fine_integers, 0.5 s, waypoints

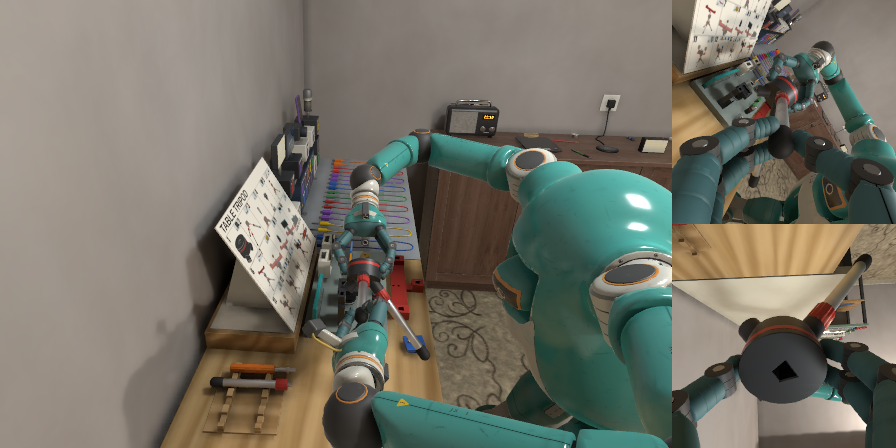R 447 9 254, -3 90 -43, -100 -3 0, 56, tips 0 -39 145, 12 35 146, -12 34 146. L 449 204 298, -1 -98 -21, -56 -17 81, 9, tips 0 13 144, 12 -12 145, -12 -13 146. Base. Camera 453 751 747, 6 -88 -47, -100 -8 1
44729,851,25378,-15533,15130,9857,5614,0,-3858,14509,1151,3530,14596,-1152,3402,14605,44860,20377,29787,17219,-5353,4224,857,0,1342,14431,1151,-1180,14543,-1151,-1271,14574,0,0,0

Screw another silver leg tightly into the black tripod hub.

44757,734,25443,-15488,15142,9875,4120,0,-24,13238,1152,423,13638,-1152,322,13637,44771,20490,29769,16587,-7460,6007,1541,0,1786,14410,1152,-1599,14518,-1151,-1672,14537,3,-6,0
